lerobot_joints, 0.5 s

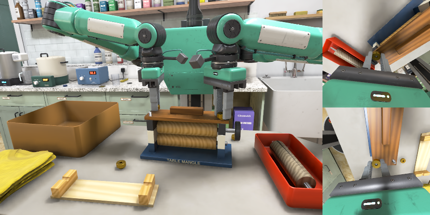R joints 116 34 -110 116 -72 77 166, 489 -111 144, -1 0 -100, 100 1 -1, 25. L joints 89 29 -79 101 -88 101 -165, 564 86 145, -1 0 -100, -84 -54 0, 25. Torso joints 609. Base. Camera 1138 32 334, -94 -18 -29, -17 98 -5
{"right_j1.pos": 115.6, "right_j2.pos": 33.9, "right_j3.pos": -109.5, "right_j4.pos": 115.7, "right_j5.pos": -72.3, "right_j6.pos": 77.3, "right_j7.pos": 165.7, "right_grip.pos": 23, "left_j1.pos": 89.4, "left_j2.pos": 28.9, "left_j3.pos": -79.3, "left_j4.pos": 100.9, "left_j5.pos": -88.4, "left_j6.pos": 100.6, "left_j7.pos": -165.0, "left_grip.pos": 23, "t1.pos": 608.9, "forward.pos": 0.0, "left.pos": 0.0, "turn_left.pos": 0.0}

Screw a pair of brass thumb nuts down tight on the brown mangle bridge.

{"right_j1.pos": 115.5, "right_j2.pos": 33.8, "right_j3.pos": -109.4, "right_j4.pos": 115.6, "right_j5.pos": -72.2, "right_j6.pos": 77.3, "right_j7.pos": 165.3, "right_grip.pos": 20, "left_j1.pos": 89.4, "left_j2.pos": 28.9, "left_j3.pos": -79.3, "left_j4.pos": 100.8, "left_j5.pos": -88.4, "left_j6.pos": 100.6, "left_j7.pos": -165.3, "left_grip.pos": 32, "t1.pos": 608.9, "forward.pos": -0.1, "left.pos": -0.1, "turn_left.pos": 0.0}
